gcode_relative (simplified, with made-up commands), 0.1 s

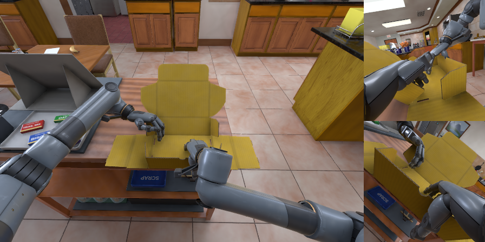R 453 -36 864, 8 6 -100, 99 15 9, 96, tips 17 -9 122, 29 106 123, 6 107 125, -18 107 121. L 543 107 887, -46 -39 -79, -12 92 -39, 0, tips 73 -87 68, 25 -65 125, 6 -65 125, -14 -66 121. Base. Head 0 45. Camera 130 0 1397, 71 0 -71, 0 -100 0

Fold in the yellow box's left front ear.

T1 G91 G1 X0.0 Y0.0 Z0.0 A0.0 B0.0 C0.0 S83.5
T2 G91 G1 X-4.1 Y0.2 Z-2.2 A-0.5 B-2.3 C-0.4 S0.0
